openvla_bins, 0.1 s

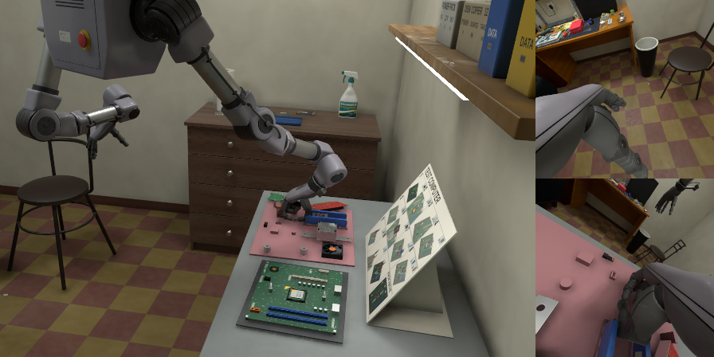R 89 140 1544, -5 92 38, -94 -17 30, 7, tips 15 30 108, 22 60 109, 5 44 75, -11 40 66, -27 37 59. L -581 -113 1727, 18 74 65, 96 -26 3, 96, tips 15 12 123, 26 -105 124, 5 -106 125, -16 -106 122, -40 -102 103. Base. Camera 713, 4 -92 -38

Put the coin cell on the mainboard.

128 128 128 128 128 128 11 128 127 128 129 130 128 128 128 127 128 128 128 128 128 128 128 128 128 128 128 128 255 128 128 128 128 128 128 128 128 128 128 128 128 128 128 128 128 128 128
